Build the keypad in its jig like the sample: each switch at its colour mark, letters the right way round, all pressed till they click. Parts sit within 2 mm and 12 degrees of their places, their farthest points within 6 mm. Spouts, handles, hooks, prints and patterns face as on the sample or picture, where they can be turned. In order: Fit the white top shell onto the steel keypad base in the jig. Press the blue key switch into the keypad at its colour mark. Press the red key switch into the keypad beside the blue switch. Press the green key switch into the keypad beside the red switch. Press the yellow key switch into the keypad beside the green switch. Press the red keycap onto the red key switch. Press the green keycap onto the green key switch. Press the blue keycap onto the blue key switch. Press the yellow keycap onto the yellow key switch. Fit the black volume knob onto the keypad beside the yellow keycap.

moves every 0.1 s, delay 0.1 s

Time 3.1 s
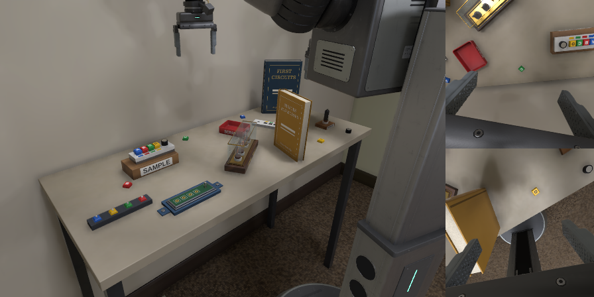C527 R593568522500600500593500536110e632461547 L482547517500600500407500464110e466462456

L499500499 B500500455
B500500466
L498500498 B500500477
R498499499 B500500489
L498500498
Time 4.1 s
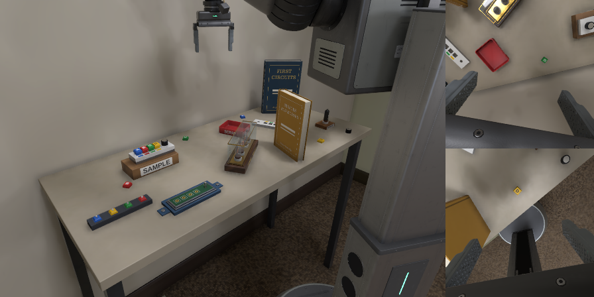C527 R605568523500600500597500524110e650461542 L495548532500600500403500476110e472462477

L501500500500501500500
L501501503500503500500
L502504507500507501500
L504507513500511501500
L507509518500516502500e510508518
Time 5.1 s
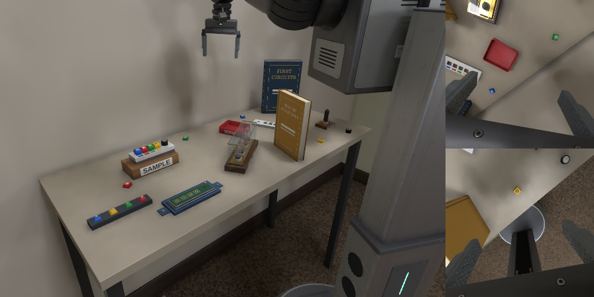C527 R605568523500600500597500524110e650461542 L501556546497600500403497522110e480467490

L528531532500538502500e528526533
L533534531499539502500e531530533
L537536529499541502500e533533532
L539539526499542501500e534534529
L541540522499541500500e533537525
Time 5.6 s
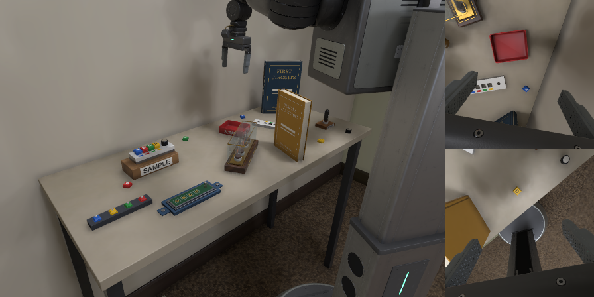C527 R605568523500600500597500524110e650461542 L516572561494600501437495578110e494481507

L543541518499540500500e534538522
L544541513498539499500e535538519
L543539510498537499500e534536516
L541537506499534499500e531534511
L539534503499531499500e530531508
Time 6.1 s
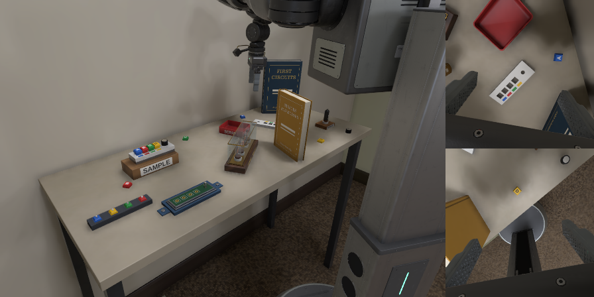C527 R605568523500600500597500524110e650461542 L537592569496600501498499600110e511499517

L536530501499528498500e527528506
L531526499499524498500e524524505
L525520498500519498500e517518503
L519516497500514499500e513513501
L513511498500509499500e510511502
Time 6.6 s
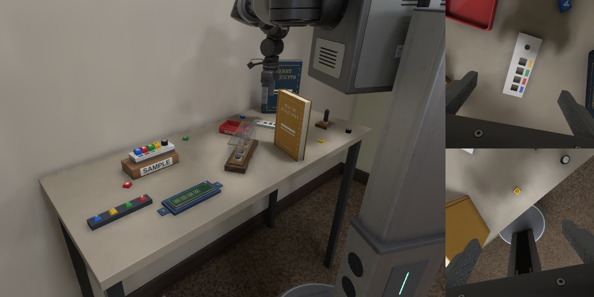C527 R605568523500600500597500524110e650461542 L553605569500600500539500592110e524511521

L507506499500505500500
hold
hold
hold
L500503500500499500465
L500509501
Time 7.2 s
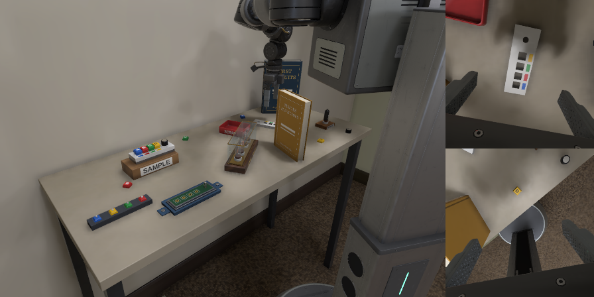C527 R605568523500600500597500524110e650461542 L555607569500600500545500590110e527514521

L500522501500499500500
L500532501500498500500
L500539500500498500500
L500538501
L499529500
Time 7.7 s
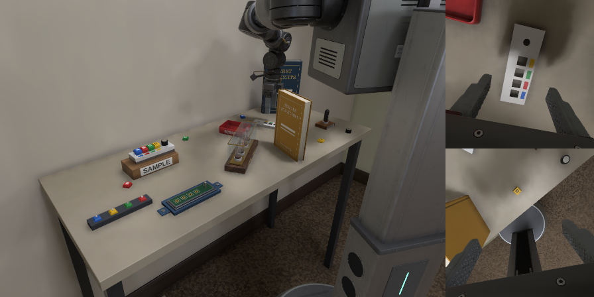C527 R605568523500600500597500524110e650461542 L555619569500600500542500591075e531522520

L500517500
L500506500
hold
hold
L500500500
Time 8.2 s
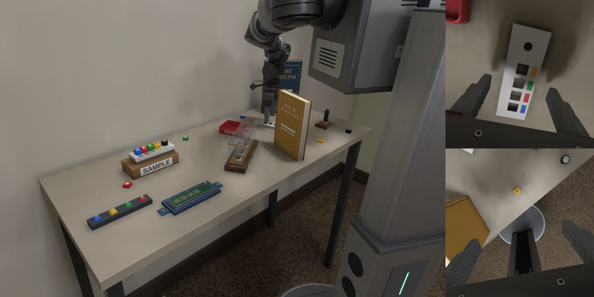C527 R605568523500600500597500524110e650461542 L555627569500600500542500591075e536529519

hold
L500504500
L500511500
L500517500
L500519500
L501515500
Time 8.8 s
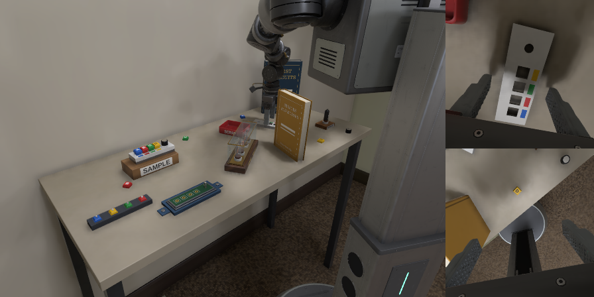C527 R605568523500600500597500524110e650461542 L555631569500600500542500591075e539532518

L500509500
hold
L499501500
hold
L500500500500499500460
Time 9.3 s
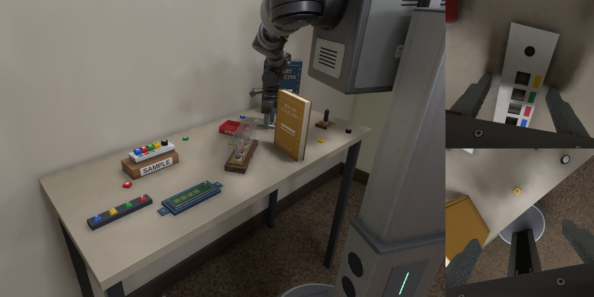C527 R605568523500600500597500524110e650461542 L555635569500600500542500591075e543535517

L500500500500500500460
L500500500500500500460
L500500500500500500460
L500500500500500500460
L500500500500500500490
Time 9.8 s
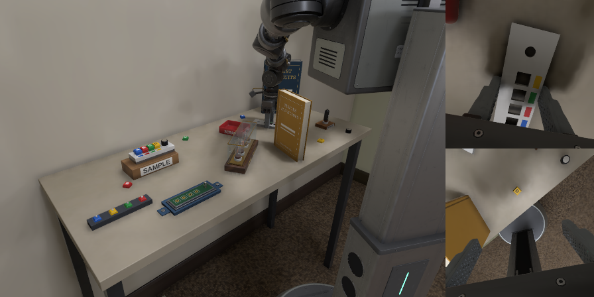C527 R605568523500600500597500524110e650461542 L555635569500600500542500591050e543535517

L500500500500500500490
L500500500500500500490
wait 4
L500495499
L500487499
L497473497500501500500
L494462492500503500500
